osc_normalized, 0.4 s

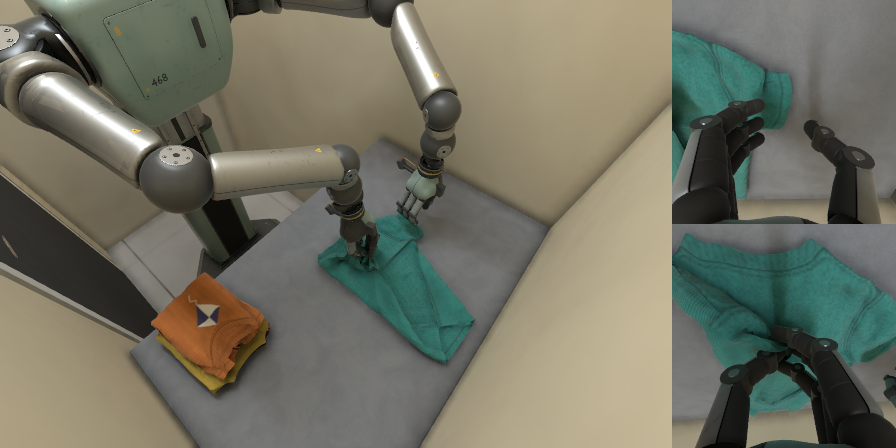R 579 79 46, 24 7 -97, -4 100 6, 0, tips 0 -6 145, 23 -5 144, 0 12 150, -23 -4 144. L 627 267 67, 3 -5 -100, 24 97 -4, 46, tips 0 33 145, 23 -30 146, 0 -31 147, -23 -30 147. Base. Camera 805 -291 785, -37 43 -82, 77 64 -2

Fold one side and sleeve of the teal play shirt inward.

[-0.004, -0.015, -0.062, 0.160, 0.007, 0.007, 1.00, 0.000, 0.000, 0.000, 0.000, 0.000, 0.000, 0.000, 0.000, 0.000, 0.000, 0.000, 0.000, 0.000, -0.002, 0.000, 0.000, 0.000, 0.000, 0.27, 0.000, 0.000, 0.000, 0.000, 0.000, 0.000, 0.000, 0.000, 0.000, 0.000, 0.000, 0.000, 0.000, 0.000, 0.000]
